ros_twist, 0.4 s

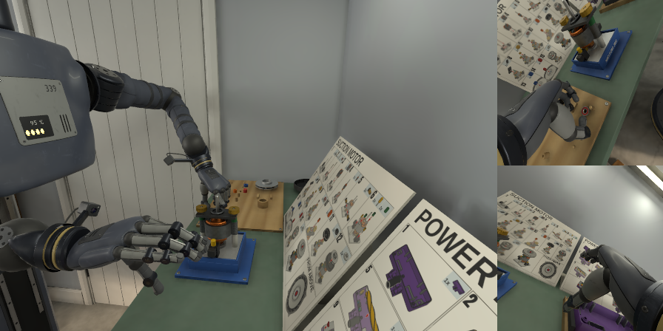R 414 -124 126, 76 11 -64, 65 -3 76, 96, tips 15 -12 123, 21 106 124, 4 106 125, -13 107 122, -28 104 102. L 365 254 23, 0 0 -100, -81 59 0, 20, tips 17 -22 107, 17 -72 108, 6 -44 74, -10 -40 66, -21 -39 60. Base. Camera 561 -421 372, -12 95 -28, 99 12 -1

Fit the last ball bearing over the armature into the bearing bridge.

right_twist: {linear: {x: 0.000, y: 0.000, z: 0.000}, angular: {x: 0.00, y: 0.00, z: 0.00}}
right_gripper: {position: 0.096}
right_thumb: {thumb_x: 0.000, thumb_y: 0.000, thumb_z: 0.000}
right_index: {index_x: 0.000, index_y: 0.000, index_z: 0.000}
right_middle: {middle_x: 0.000, middle_y: 0.000, middle_z: 0.000}
right_ring: {ring_x: 0.000, ring_y: 0.000, ring_z: 0.000}
right_little: {little_x: 0.000, little_y: 0.000, little_z: 0.000}
left_twist: {linear: {x: -0.001, y: 0.000, z: -0.055}, angular: {x: 0.00, y: 0.00, z: 0.00}}
left_gripper: {position: 0.020}
left_thumb: {thumb_x: 0.000, thumb_y: 0.000, thumb_z: 0.000}
left_index: {index_x: 0.000, index_y: 0.000, index_z: 0.000}
left_middle: {middle_x: 0.000, middle_y: 0.000, middle_z: 0.000}
left_ring: {ring_x: 0.000, ring_y: 0.000, ring_z: 0.000}
left_little: {little_x: 0.000, little_y: 0.000, little_z: 0.000}
cmd_vel: {linear: {x: 0.000, y: 0.000}, angular: {z: 0.000}}
